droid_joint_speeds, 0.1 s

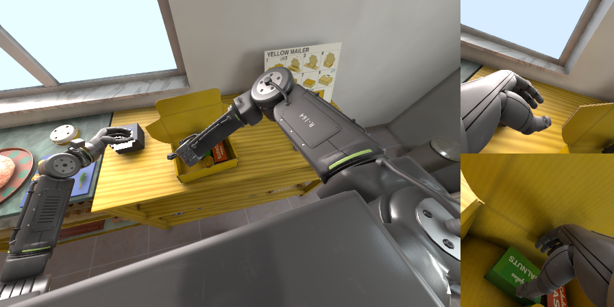R joints 86 5 -125 93 37 -77 127, 525 5 69, 17 -5 -98, 95 -25 17, 64, tips 13 1 105, 17 77 105, 3 78 105, -10 78 102, -23 78 91. L joints 12 43 -9 100 75 -40 40, 566 234 187, 22 -85 -47, -97 -25 0, 22, tips 13 -22 105, 18 -57 105, 3 -57 105, -11 -57 102, -23 -59 92. Torso joints 796. Base. Head -17 58. Camera 120 -18 631, 50 -16 -85, -29 -96 0

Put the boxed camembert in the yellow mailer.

[0.08, 0.01, 0.02, 0.08, 0.07, -0.04, -0.01, 0.21, 0.000, 0.000, 0.000, 0.000, 0.000, 0.000, 0.000, 0.000, 0.000, 0.000, 0.000, 0.000, 0.000, 0.000, 0.000, 0.00, 0.00, 0.00, -0.01, 0.01, 0.00, -0.01, 0.72, 0.000, 0.000, 0.000, 0.000, 0.000, 0.000, 0.000, 0.000, 0.000, 0.000, 0.000, 0.000, 0.000, 0.000, 0.000, 0.003, 0.000, 0.000, 0.00, 0.00, 0.00]
